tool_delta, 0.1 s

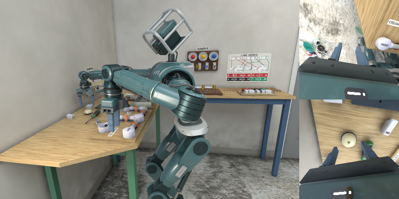R -465 354 1228, 0 100 0, 98 0 18, 71. L -149 278 646, -5 100 1, 21 0 98, 42. Base. Camera 1277, -1 26 96, 100 4 0

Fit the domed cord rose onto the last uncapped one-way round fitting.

R500500500 L495486497500500504500 B500500500
